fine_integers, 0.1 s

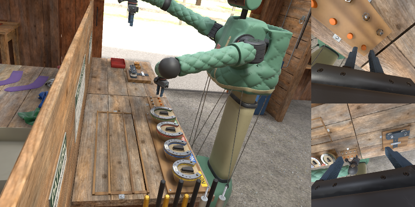R 755 -272 1369, 0 0 -100, 0 -100 0, 110. L 499 -122 898, 0 0 -100, 49 -87 0, 30. Base. Camera 977 1530 1664, -24 -86 -44, -97 19 15
75543,-27224,136936,31414,-2,-41,11000,49945,-12188,89778,-30389,-7917,-45,3049,0,0,0

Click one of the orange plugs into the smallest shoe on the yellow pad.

75524,-27065,136985,31399,-2,-43,11000,49919,-12228,89704,-30362,-7948,15,3049,0,6,3
